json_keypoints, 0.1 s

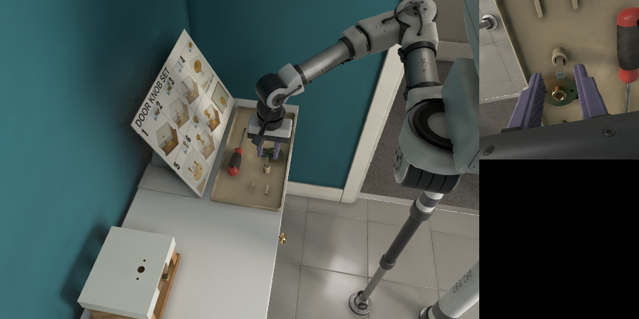R 566 -186 87, 1 0 -100, 100 1 1, 32. Base. Camera 492 546 926, 13 -63 -76, -98 -19 -1
{"arm": {"points": [565.7, -186.0, 207.4, 540.4, -186.2, 87.2, 592.5, -185.6, 87.6]}, "base": [0.0, 0.0, 0.000]}

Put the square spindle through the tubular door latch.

{"arm": {"points": [565.5, -187.0, 188.4, 540.4, -187.2, 68.2, 592.4, -186.6, 68.6]}, "base": [-0.1, -0.1, 0.000]}
